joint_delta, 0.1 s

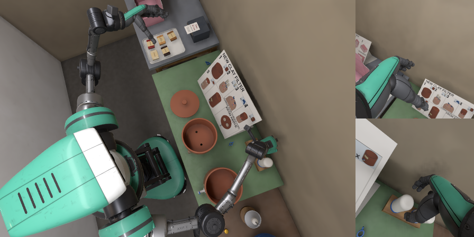R joints 75 25 -70 61 -136 61 -136, 698 -166 171, 1 1 -100, 100 -10 1, 66, tips 15 6 125, 24 87 126, 6 88 125, -10 40 66, -22 39 60. L joints 28 70 32 116 74 -87 73, 450 402 568, 56 -54 -63, -74 -66 -10, 96, tips 15 12 123, 21 -106 124, 4 -106 125, -13 -107 122, -28 -104 102. Torso joints 278. Base. Camera 342 -112 1191, 3 25 -97, 90 -43 -9

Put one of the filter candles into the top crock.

R499500499499499498501499t500502500i500498500m500497500r500500500l500500500 B500500500
